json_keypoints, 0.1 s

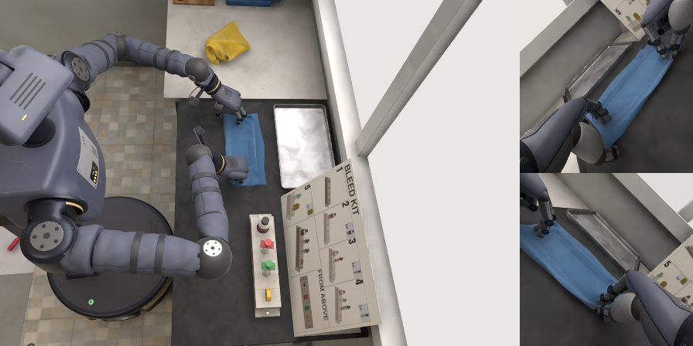R 505 31 841, 5 0 -100, 99 11 5, 0, tips 16 38 126, 25 49 125, 8 50 127, -10 43 56, -22 42 51. L 516 252 836, 4 -2 -100, -92 40 -5, 46, tips 15 -15 125, 24 -77 126, 6 -77 125, -10 -40 66, -21 -39 60. Base. Camera 368 -518 1995, 17 42 -89, 98 -16 11
{"right": {"points": [498.9, 30.4, 961.3, 495.4, 29.9, 840.9, 515.3, 32.1, 842.0], "thumb": [15.9, 37.9, 126.2], "index": [25.1, 48.8, 125.3], "middle": [8.3, 49.9, 126.6], "ring": [-10.0, 43.2, 55.7], "little": [-21.9, 41.9, 50.5]}, "left": {"points": [511.0, 254.6, 956.2, 485.5, 265.1, 834.8, 546.3, 238.6, 837.9], "thumb": [14.6, -15.2, 124.8], "index": [23.9, -76.5, 125.7], "middle": [6.3, -76.8, 125.4], "ring": [-10.0, -40.1, 66.3], "little": [-21.4, -39.0, 59.7]}, "base": [0.0, 0.0, 0.000]}

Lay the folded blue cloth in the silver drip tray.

{"right": {"points": [499.5, 30.3, 961.0, 495.9, 29.8, 840.6, 515.8, 32.0, 841.7], "thumb": [16.8, 61.9, 117.5], "index": [21.4, 41.0, 122.0], "middle": [5.3, 38.6, 120.3], "ring": [-10.1, 43.4, 55.6], "little": [-21.3, 41.2, 51.0]}, "left": {"points": [515.1, 252.5, 954.0, 491.2, 262.2, 832.6, 549.5, 236.9, 835.7], "thumb": [15.6, -17.5, 124.2], "index": [23.5, -76.6, 124.9], "middle": [6.0, -77.2, 124.8], "ring": [-10.0, -40.2, 65.9], "little": [-20.6, -39.0, 59.3]}}
